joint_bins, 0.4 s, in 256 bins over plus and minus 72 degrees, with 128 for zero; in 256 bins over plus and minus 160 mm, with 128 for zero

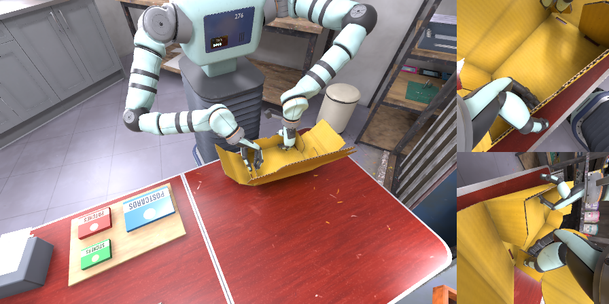R joints 36 40 -44 114 44 -68 -10, 495 -101 51, 58 -21 -79, 19 97 -11, 0, tips 12 34 104, 18 44 105, 4 43 104. L joints 97 37 -112 101 93 -59 103, 416 67 17, -54 2 -84, -84 4 54, 23, tips 12 -9 103, 17 -43 104, 3 -46 105. Torso joints 186. Base. Camera 875 -333 636, -62 24 -75, 41 91 -5

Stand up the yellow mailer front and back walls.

113 134 127 126 105 176 103 0 128 128 128 128 128 128 128 128 128 128 128 128 128 128 128 128 24 128 128 128 128 128 128 128 128 128 128 128 128 128
